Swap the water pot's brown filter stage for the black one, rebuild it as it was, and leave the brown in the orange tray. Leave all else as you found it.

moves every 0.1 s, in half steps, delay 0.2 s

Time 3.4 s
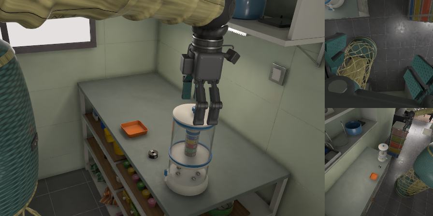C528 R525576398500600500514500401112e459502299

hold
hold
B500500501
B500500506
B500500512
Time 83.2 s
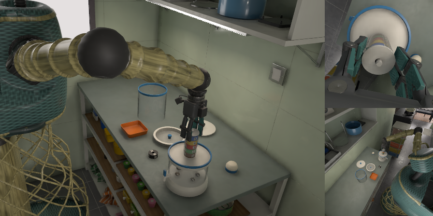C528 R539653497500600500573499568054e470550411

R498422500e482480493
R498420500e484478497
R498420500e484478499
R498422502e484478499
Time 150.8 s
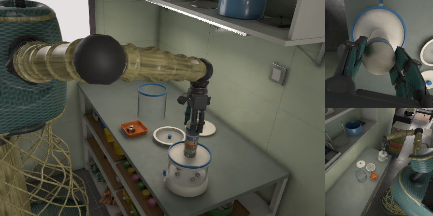C528 R540646497500600500476500597053e468553408

hold
R498504498
hold
hold
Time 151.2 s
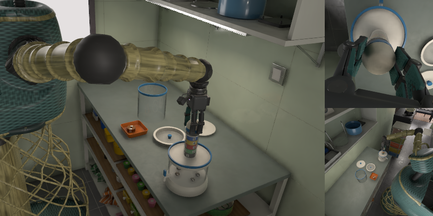C528 R540646497500600500476500597053e468553408

R500504498
hold
R502504500
hold
R500496504
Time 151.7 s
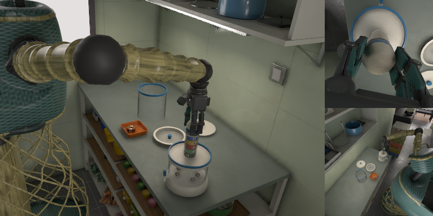C528 R540646497500600500476500597053e468554408

R498496506
hold
R496498506
hold
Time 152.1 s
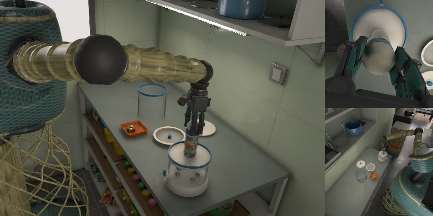C528 R540647497500600500476500597053e469553409

R494498504
hold
R494498502
hold
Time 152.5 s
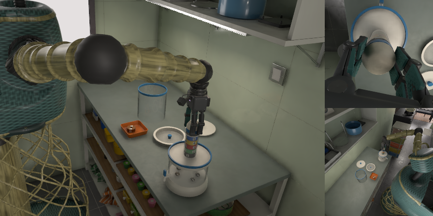C528 R540647497500600499476501597053e469553408

R496498502
R498498502
R498500504
R498502504
hold
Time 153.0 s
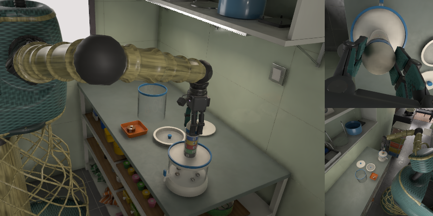C528 R540647497500600500476500597053e468554408

hold
hold
R498502502
R498504502
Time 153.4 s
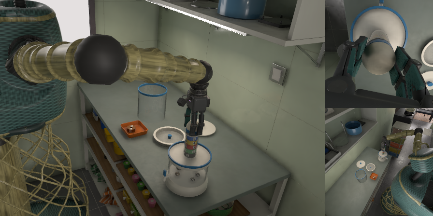C528 R540647497500600500476500597053e469553408

hold
R498500502502506500500
R498498502500542500500e500500500
R498498504500582500500
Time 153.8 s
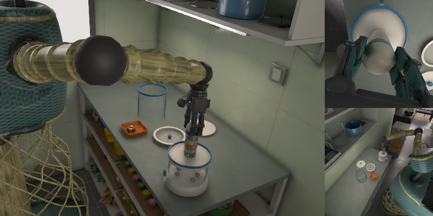C528 R540648497500600500477500597053e469554408

R498498504500602500500e500490504
R498498504500606500500
R498498502500604500500
R498498502500604498500e500484508
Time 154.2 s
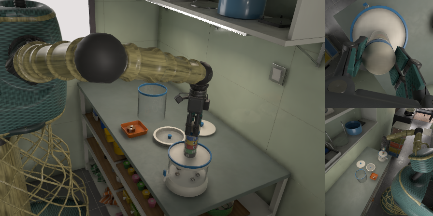C528 R540648497500600500535500594053e469553409

R498498502500604498500
R498498502500604498500e499452524
R498498502500604498500
R498496502500604498500
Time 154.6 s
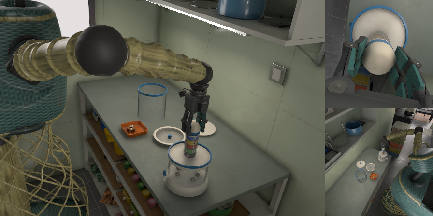C528 R540648497500600500591500542053e469549411

R498496502500604498500
R498496502500604498500e501468522
R498496502500604498500
R498496502500604498500e499468522
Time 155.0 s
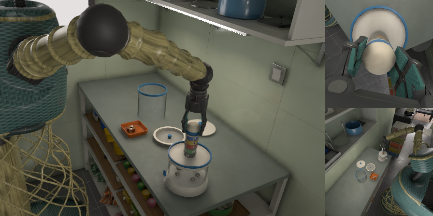C528 R540648497499600500594501465053e469539416

R498496502498606498500e499466524
R498496500498608498500
R498496500498608498500e500454538
R498496500498608498500
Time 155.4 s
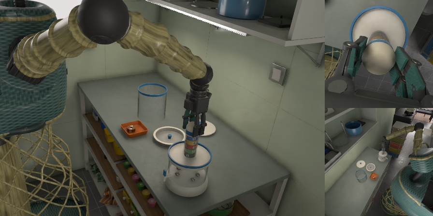C528 R540648497500600501541501409053e469532421

R498496500498612498500e500450546
R498496500498612500500
R498496500500614500500e501444560
R498496500498614500500e500444566
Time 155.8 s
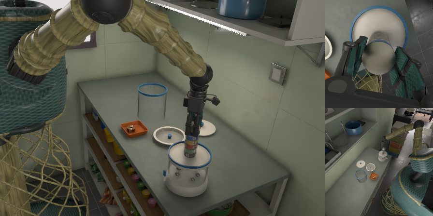C528 R540649497500600501461501408053e469523429

R498496500498614500500
R498496500498616498500e500444580
R500496500498588500500
R500496500498542500500
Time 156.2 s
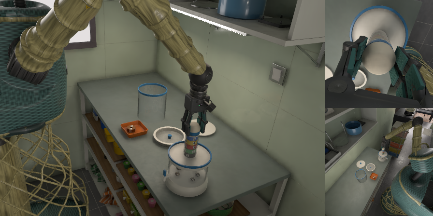C528 R540649497500600501405500469053e469511443

hold
hold
R500496500498498500516
hold
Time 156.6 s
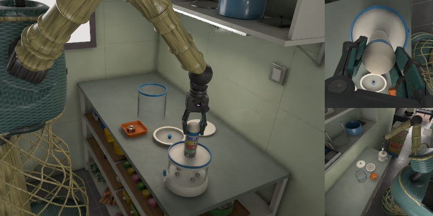C528 R540649497500600501400500499053e469506450

hold
hold
R498500502500488500500
R498500502500446500500e498524458
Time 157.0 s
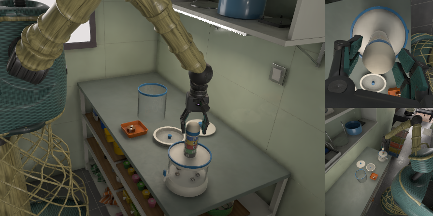C528 R540648497500600500400500498069e469506451

R498498502500404500500
R498500498500386500500e498554424
R500500500500386500500e500558426
R500500502500386500500e501556436
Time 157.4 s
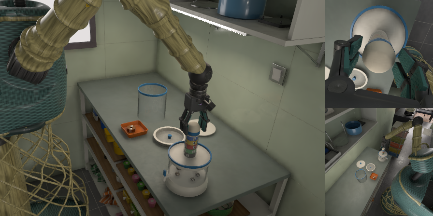C528 R540648497500600500413500451069e469511443

R500500502498386500500e501552446
R498500502498388500500
R498498502500390502500e500548458
R498500502500392502500
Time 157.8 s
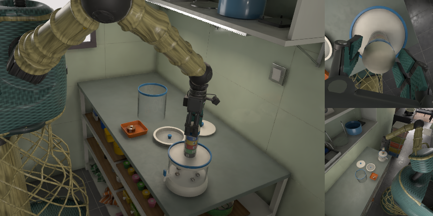C528 R540648497500600500480500402069e469522429

R500502500500392500500e500544466
R500500502500392500500e500542468
R498498502500394500500
R498498502500396500500e499534476
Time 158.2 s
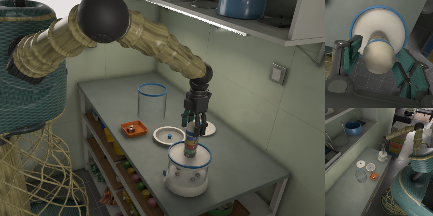C528 R540648497500600500558500418069e469532421

R498500502500398500500
R500500502500396500500e501532482
R500500502500396500500
R498500502500396500500e501532482
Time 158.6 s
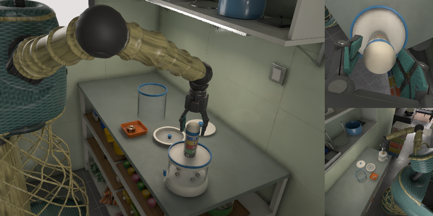C528 R540648497500600500598500483069e468539416

R498498502500396500500e501542478
R498500500498398500500
R500500500500398500500e499526488
R498498502500396500500
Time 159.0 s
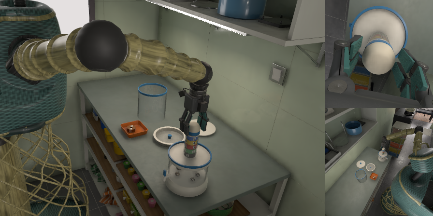C528 R540648497500600500582500557069e469547412

R498500502500396500500e499520490
R500498502500396500500
R500500502500396500460e502516494
R498500502500426500460
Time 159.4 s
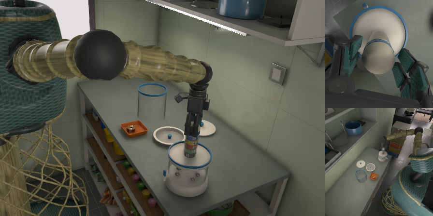C528 R540648497500600500519500598069e469551409

R498500502500470500460
R500498502500494500460
R498498504500502500490
R498498502500532500490
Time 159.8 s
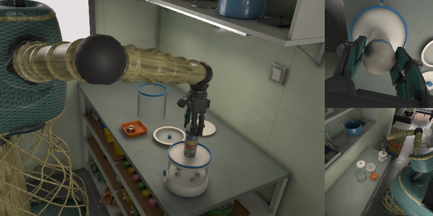C528 R540648497500600500476500597055e469553408

R498498502500574500490e500492504
R498498502500598500500
R498498502500604500500e500486508
R498498502500604500500
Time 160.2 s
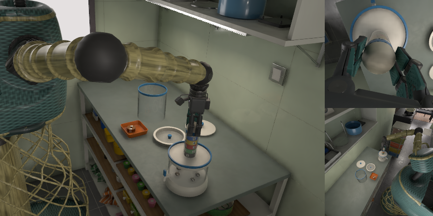C528 R540648497500600500511500599055e469552409

R498498502500604500500
R498498502500604498500e499448526
R498498502500604498500
R498498502500604500500
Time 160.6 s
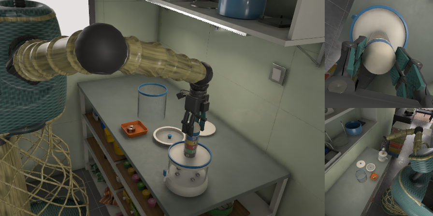C528 R540648497500600500578500563055e469548411

R498498502500604500500e499472516
R498498502500604498500
R498498500500604498500e499468520
R498498500500606498500
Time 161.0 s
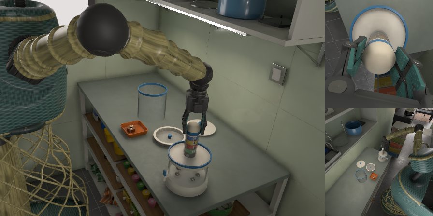C528 R540648497500600500599500490055e469539416

R498498500500608498500e499464526
R498496500500608498500
R498496500498608498500e500458536
R498496502498608500500
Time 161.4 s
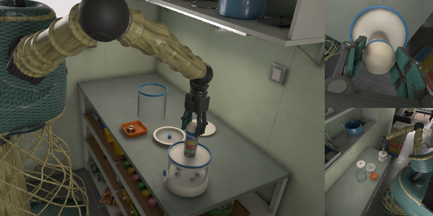C528 R540649497500600501562501421055e469531421

R498496500498608500500e501450548
R498496500498610500500e501448552
R498496500498612500500
R498496500498616500500e500442568
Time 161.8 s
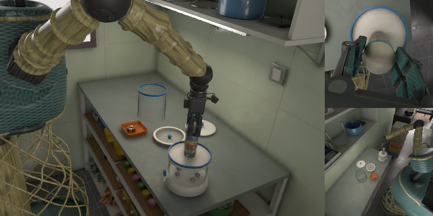C528 R540649497500600501486501401055e469522430

R498496500498618498500
R498496500498620498500e500444582
R498496500498620500500
R500496500500592500500
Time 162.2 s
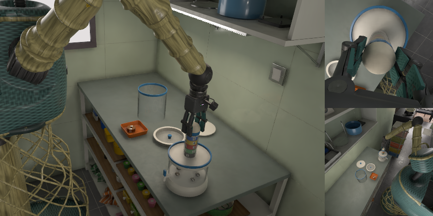C528 R540649497500600501415500447055e469510444

R500496500498544500500
hold
hold
R500496500500500500514
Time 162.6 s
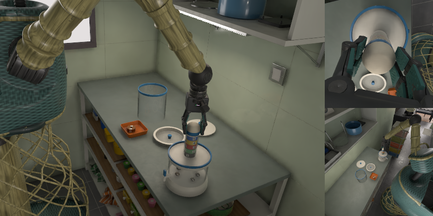C528 R540649497500600500400500498055e469503457

hold
hold
R498498500
R498500500498490500500e499506490
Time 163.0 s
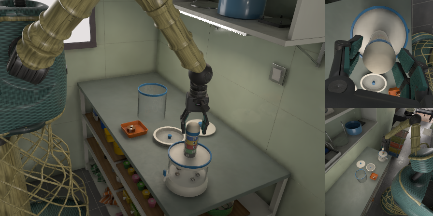C528 R540648497500600500400500499070e469502458

R498500500498450500500
R498500502500406500500e500540426
R500500502500386502500
R500502500500382502500e500558416
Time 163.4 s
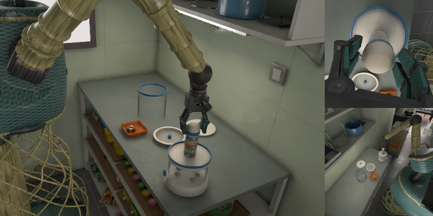C528 R540648497500600500404500473069e469504454

R500500502500382500500
R498500502500386500500e498556432
R498498502500388500500
R498500502500390500500e499552448
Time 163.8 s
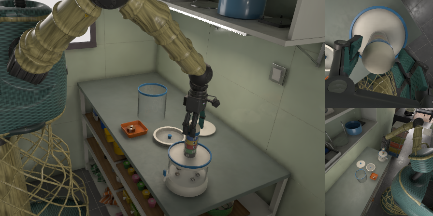C528 R540648497500600500460500408070e469516437

R500500502500392500500e500550454
R500500502498392500500e500546460
R498498502498392500500
R498500502500392502500e500540470
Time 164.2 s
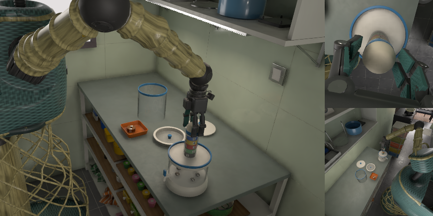C528 R540648497500600500540500408069e469527425

R498500502500392502500e500542470
R500500500500394500500
R500500500500396500500e501532478
R498498502500396500500
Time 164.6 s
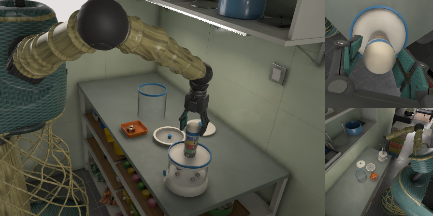C528 R540648497500600500594500466069e469536418

R498500502500396500500e499528482
R498500504500396500500
R500500502500398500500e501540480
R500498502500396500500e501542478
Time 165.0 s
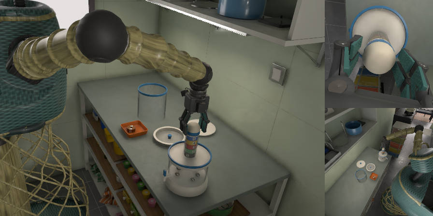C528 R540649497500600500591500542069e469542414

R498500500500396500500
R498498502500396500500e499520490
R498500502500398500500
R500500502500400500460e500518492
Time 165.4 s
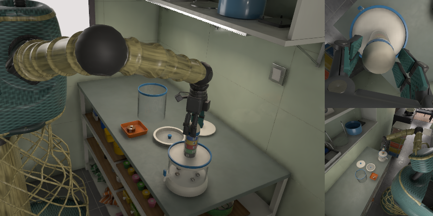C528 R540648497500600500535500594069e469549411

R500498500500432500460
R498500500500472500460
hold
hold
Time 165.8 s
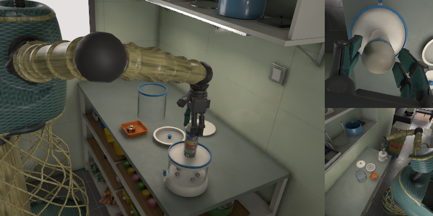C528 R540648497500600500477500597069e469552409

R500498502500500500460
R500500502500500500490
R498498504498500500490
R498498504500502500490
